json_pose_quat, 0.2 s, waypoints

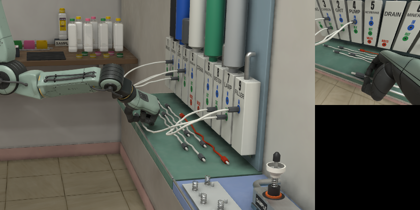R 596 -77 20, 2 51 -86, 100 -4 0, 0, tips 22 40 129, 26 60 130, 8 53 79, -13 50 70. Camera 163 -1747 552, 27 93 -26, 96 -28 2
{"arm": {"position": [0.596, -0.077, 0.020], "rotation": [0.183, -0.696, -0.668, -0.190], "gripper": 0.000, "thumb": [0.022, 0.040, 0.129], "index": [0.026, 0.060, 0.130], "middle": [0.008, 0.053, 0.079], "ring": [-0.013, 0.050, 0.070]}}

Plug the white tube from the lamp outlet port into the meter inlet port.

{"arm": {"position": [0.598, -0.080, 0.028], "rotation": [0.183, -0.711, -0.651, -0.193], "thumb": [0.022, 0.043, 0.127], "index": [0.026, 0.056, 0.127]}}
